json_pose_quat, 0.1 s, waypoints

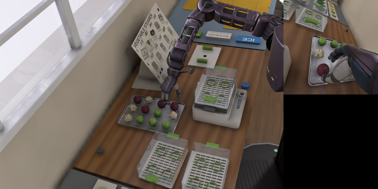R 529 -26 66, -17 8 -98, 79 61 -9, 45, tips 12 11 105, 20 68 105, 5 68 105, -8 34 56, -18 33 50. Base. Camera 539 998 1057, 9 -73 -67, -99 -1 -13
{"arm": {"position": [0.529, -0.026, 0.066], "rotation": [0.096, -0.442, -0.892, 0.002], "gripper": 0.045, "thumb": [0.012, 0.011, 0.105], "index": [0.020, 0.068, 0.105], "middle": [0.005, 0.068, 0.105], "ring": [-0.008, 0.034, 0.056], "little": [-0.018, 0.033, 0.050]}, "base": [0.000, 0.000, 0.000]}

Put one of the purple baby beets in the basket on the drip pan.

{"arm": {"rotation": [0.095, -0.444, -0.891, 0.001], "gripper": 0.046, "thumb": [0.012, 0.010, 0.104], "index": [0.020, 0.069, 0.105], "middle": [0.005, 0.067, 0.105], "ring": [-0.008, 0.034, 0.055], "little": [-0.017, 0.033, 0.050]}}
